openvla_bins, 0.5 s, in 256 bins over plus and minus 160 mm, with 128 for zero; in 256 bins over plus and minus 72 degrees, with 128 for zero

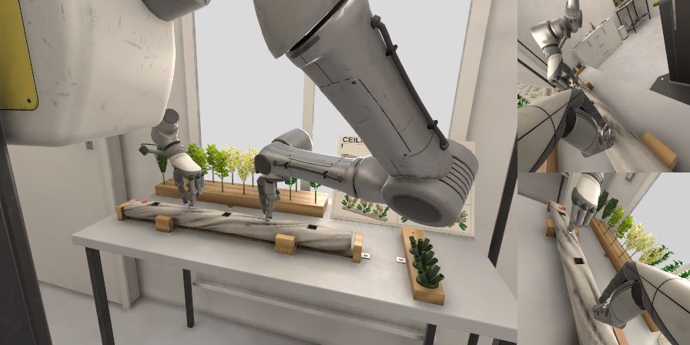R 25 111 871, 0 96 26, -37 -25 90, 3, tips 16 36 135, 17 64 135, 7 47 80, -11 43 71. L -221 88 958, 0 96 28, -82 -16 54, 3, tips 16 -37 134, 17 -64 136, 7 -47 80, -11 -44 71. Base. Camera 397, 0 -96 -27

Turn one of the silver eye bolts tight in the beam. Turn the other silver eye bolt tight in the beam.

129 128 129 128 227 156 1 128 129 128 128 128 128 128 128 128 128 128 128 129 128 128 128 227 156 0 128 127 128 128 128 128 128 128 128 128 128 128 128 128 128
